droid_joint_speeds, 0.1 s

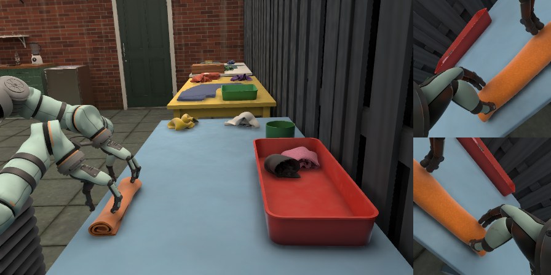R joints 61 37 -46 124 78 -133 120, 484 -77 50, -1 0 -100, 100 0 -1, 40, tips 13 13 104, 18 66 105, 4 66 105. L joints 60 39 -46 125 77 -130 118, 485 88 49, 0 0 -100, -100 0 0, 40, tips 12 -13 104, 18 -66 105, 4 -65 105. Torso joints 166. Base. Camera 780 -773 425, -6 96 -29, 100 5 -4

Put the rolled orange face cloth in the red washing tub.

[-0.12, 0.02, -0.15, 0.26, -0.30, -0.10, 0.16, 0.50, 0.000, 0.000, 0.000, 0.000, 0.000, 0.000, 0.000, 0.000, 0.000, -0.15, 0.02, -0.10, 0.27, -0.32, -0.03, 0.12, 0.50, 0.000, 0.000, 0.000, 0.000, 0.000, 0.000, 0.000, 0.000, 0.000, 0.000, 0.000, 0.000, 0.00]
